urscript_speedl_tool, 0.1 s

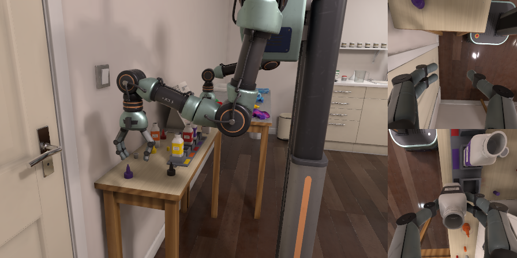R 79 383 1510, 0 100 0, -97 0 25, 40, tips 0 -28 145, 12 29 146, -12 29 146. L -180 340 837, 0 100 0, 97 0 -25, 56, tips 0 37 145, 12 -36 147, -12 -36 147. Base. Camera 513, 1 28 96, 100 -2 0

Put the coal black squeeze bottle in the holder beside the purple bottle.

speedl(in_tool([0.000, 0.000, 0.000, 0.00, 0.00, 0.00]), a=5) # right
rq_move(205) # right
set_thumb([0.000, 0.000, 0.000]) # right
set_index([0.000, 0.000, 0.000]) # right
set_middle([0.000, 0.000, 0.000]) # right
speedl(in_tool([-0.003, 0.001, 0.000, 0.00, 0.00, 0.00]), a=5) # left
rq_move(141) # left
set_thumb([0.000, 0.000, 0.000]) # left
set_index([0.000, 0.000, 0.000]) # left
set_middle([0.000, 0.000, 0.000]) # left
set_base([0.000, 0.000, 0.00])
